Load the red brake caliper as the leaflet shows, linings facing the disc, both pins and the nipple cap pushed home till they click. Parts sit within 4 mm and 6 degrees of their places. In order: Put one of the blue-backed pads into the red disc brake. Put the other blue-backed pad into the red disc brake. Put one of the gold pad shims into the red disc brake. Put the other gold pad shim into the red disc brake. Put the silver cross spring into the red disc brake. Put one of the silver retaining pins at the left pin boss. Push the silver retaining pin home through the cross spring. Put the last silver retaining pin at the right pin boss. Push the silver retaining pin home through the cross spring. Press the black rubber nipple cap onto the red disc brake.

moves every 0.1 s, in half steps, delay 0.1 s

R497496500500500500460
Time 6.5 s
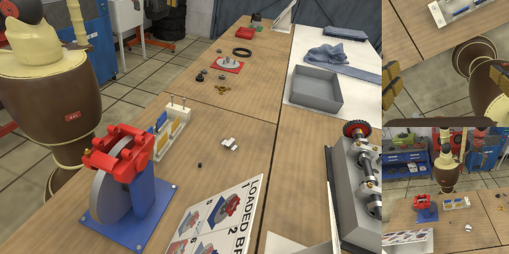C541 R473545450500600500429500430132e373442452

R496510490500498500460
R494530472500492500460
R492552451500474500500
R494566435500452500460
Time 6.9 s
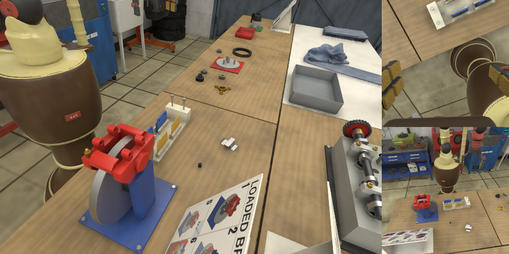C541 R472551445500600500435500424125e375443451

R492574428499432499460
R492576428500420497460
R491574429499414499460
R492574431499412499460
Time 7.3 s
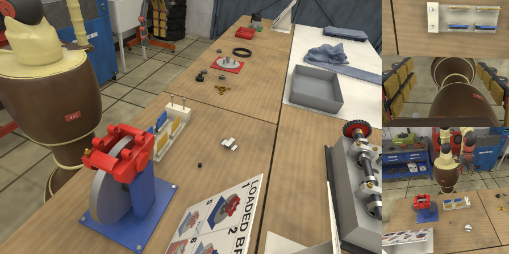C541 R472565432500600501476501403094e380444449

R492574431499410499460
R494574429499410499460
R492576428497410497460
R492574428497410497462
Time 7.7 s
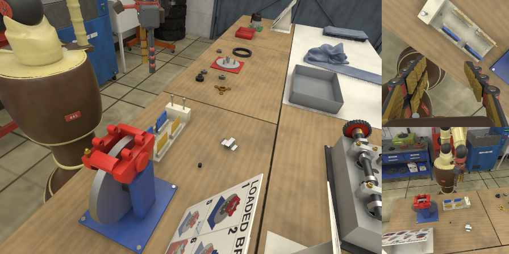C541 R471583415500600501546501411053e392450441

R491574429499412499500
R494574429499416499500
R494576429497432497500
R492576428497452497500
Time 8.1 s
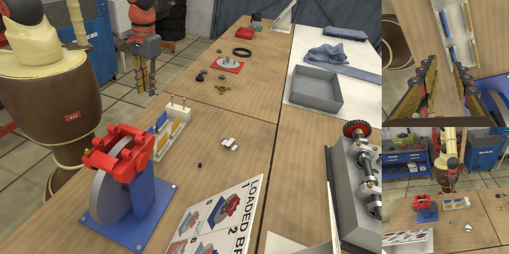C541 R470598402500600501585501447024e399454434

R492568436499474499500
R494552449
R496530470
R498510487496500499500
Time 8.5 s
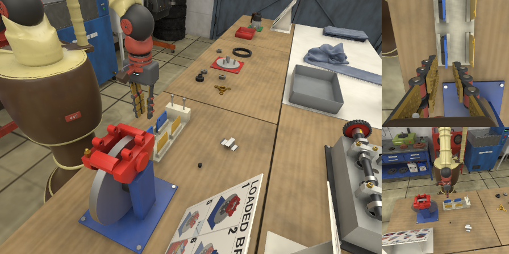C541 R468611390499600501592501461024e408462424

hold
hold
R497496500
hold
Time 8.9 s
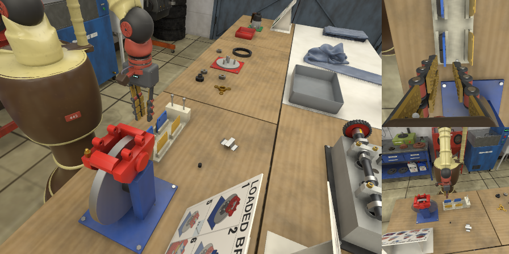C541 R469612390500600500592500462024e408463424

hold
R496494499
hold
hold
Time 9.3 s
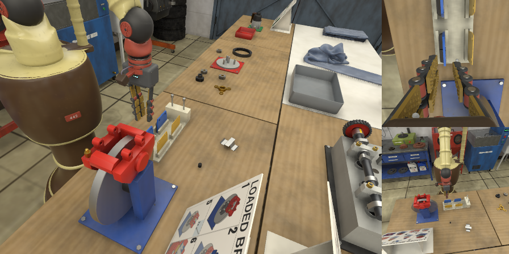C541 R468612390500600500592500461024e408463424

R497496500
hold
R497498500
R497516503
R497534506
R497546509
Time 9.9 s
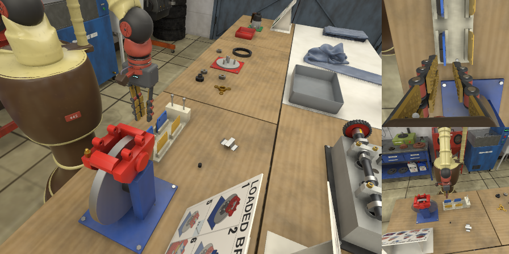C541 R468613390500600500592500461024e409463423

R497548509499498499500
R497546506
R497540503499500499500
R496534501
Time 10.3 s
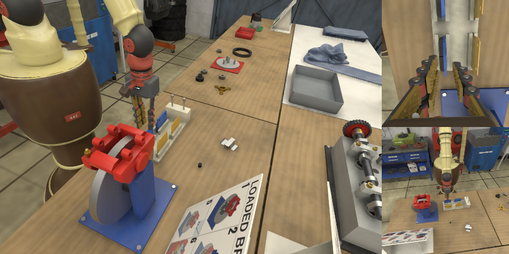C541 R468624391500600499593500462024e415470421

R497528500
R497522500
R499516499
R497510500
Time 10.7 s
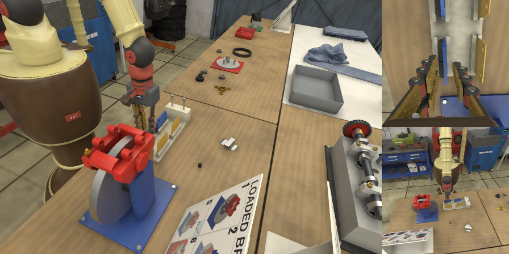C541 R469630391500600499592500462024e418472420

hold
hold
R496496501500500500476
hold
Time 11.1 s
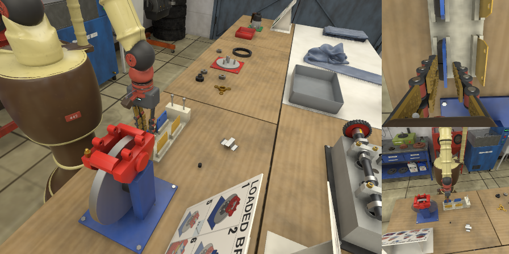C541 R469632391500600499592499462024e418473419

hold
hold
hold
hold
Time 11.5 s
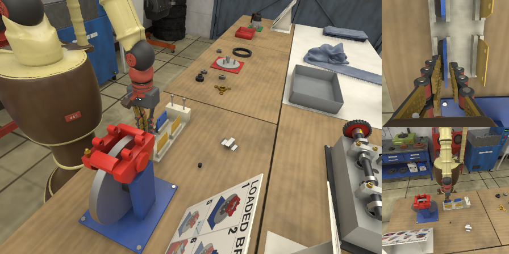C541 R468632391500600499592500462009e419473419

hold
hold
hold
hold
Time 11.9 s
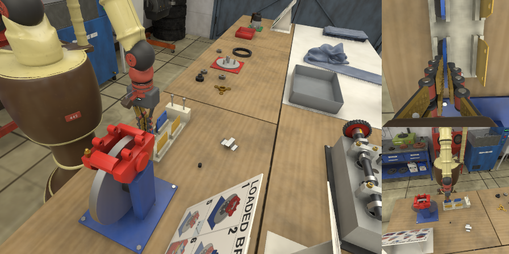C541 R468632391500600499592500462005e419473419

hold
hold
R497472500
R497446500
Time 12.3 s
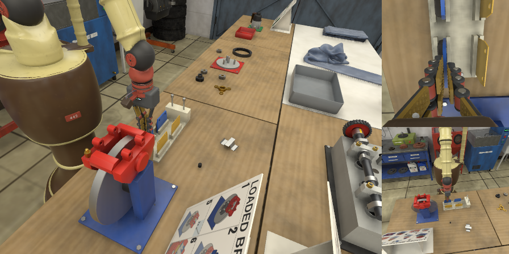C541 R468632391500600499592500462004e419473419

R499418499
R497402497
R499390493
R498386487
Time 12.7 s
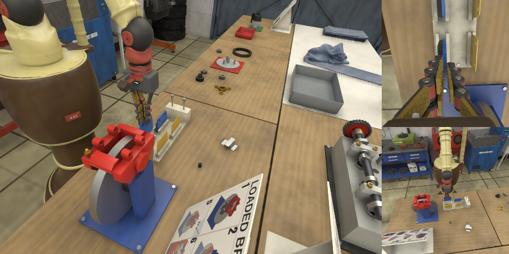C541 R468615391500600499592499462004e411465423

R501386479
R500388472
R501392465
R501392459
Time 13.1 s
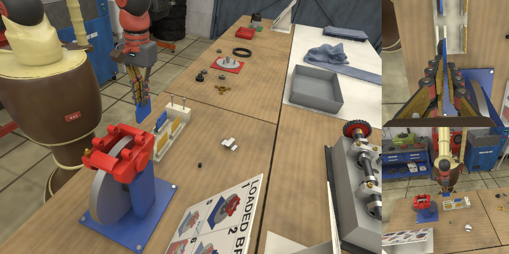C541 R469590386500600499592499462004e398455428

R501398448
R501402439
R502412429
R504418419500500500500
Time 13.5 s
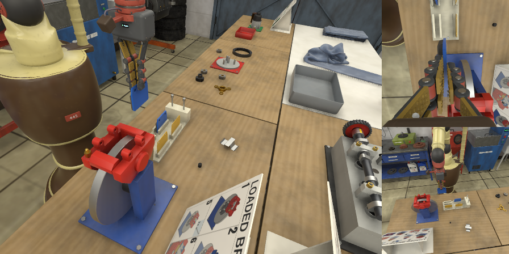C541 R469573375500600499592500462004e393452428

R503430411
R502444404
R502458398500500500500
R502470395
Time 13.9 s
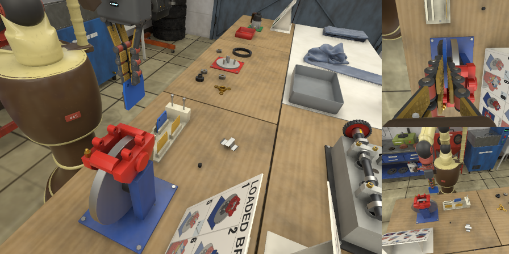C541 R470560356500600500592500462004e394452422

R503488394
R503504397
R501514417
R499516441
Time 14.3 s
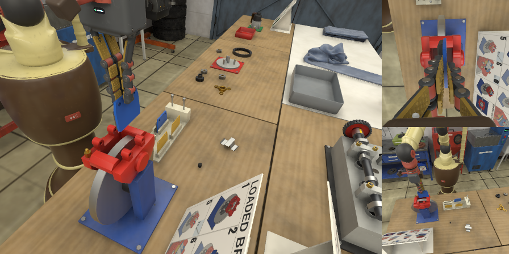C541 R471560335499600501592501462004e400459409

R498508470
hold
hold
hold
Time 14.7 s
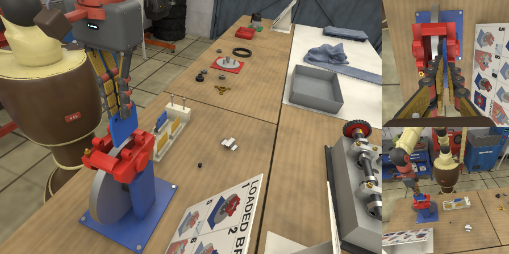C541 R471562329500600500592500462004e402462404

hold
hold
R497498500
hold
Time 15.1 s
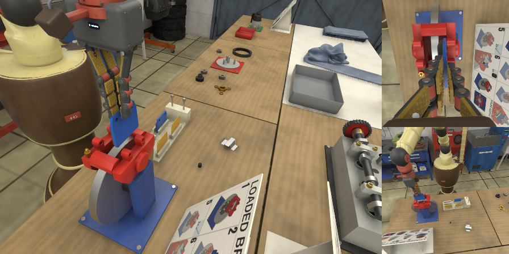C541 R471562329500600500592500462004e402463404

R497496503
hold
hold
hold
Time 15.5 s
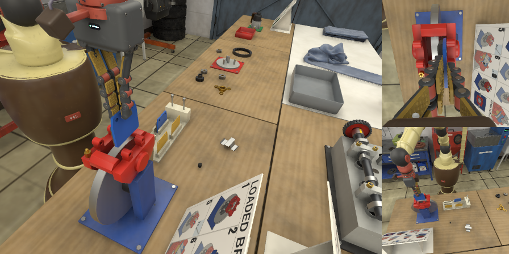C541 R471562329500600500592500462004e402462404

R496502499
R494508500500500503500
R496510501
R499508501
R497512500
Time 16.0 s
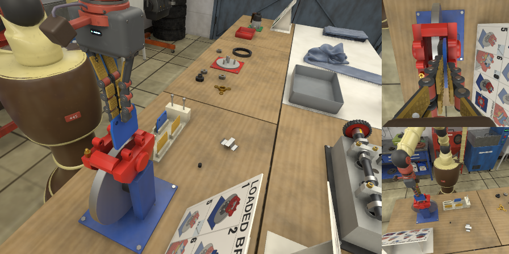C541 R471564329498600500592502462004e403463403

R494518500
R496528499
R497536500
R497542503
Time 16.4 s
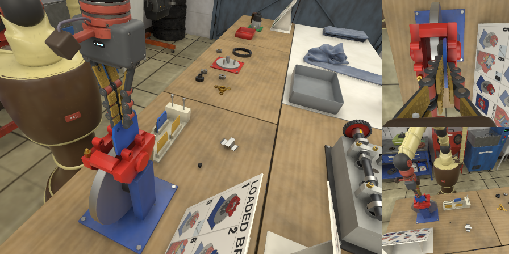C541 R471569329498600500592501462004e404465402

R496542501
R496536501500500503500
R496530501
R496522501500500503500
